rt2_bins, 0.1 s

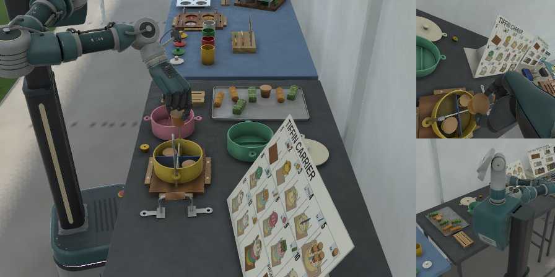R 302 -499 203, -6 -4 -100, 57 -82 0, 23, tips 15 21 124, 15 72 125, 6 45 63, -10 42 56, -22 41 51. Base. Camera 132 -1556 867, 19 79 -58, 97 -24 -1

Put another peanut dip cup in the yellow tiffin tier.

0 119 122 118 128 128 124 236 128 128 128 128 128 128 128 128 128 128 128 128 128 128 128 128 128 128
